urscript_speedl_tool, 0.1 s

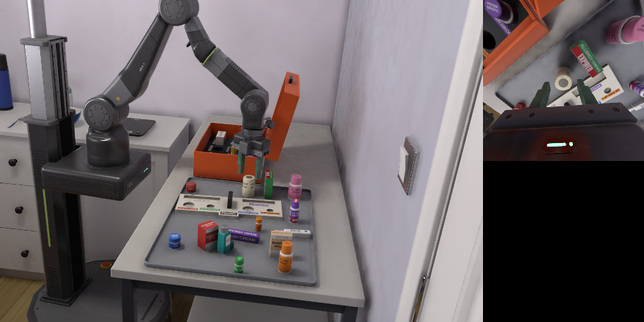R 62 599 1365, 0 100 0, 81 0 -59, 54. Camera 1511, 2 38 92, 100 -6 0

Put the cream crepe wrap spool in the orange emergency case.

speedl(in_tool([-0.001, -0.001, 0.072, 0.00, 0.00, 0.00]), a=5)
rq_move(131)
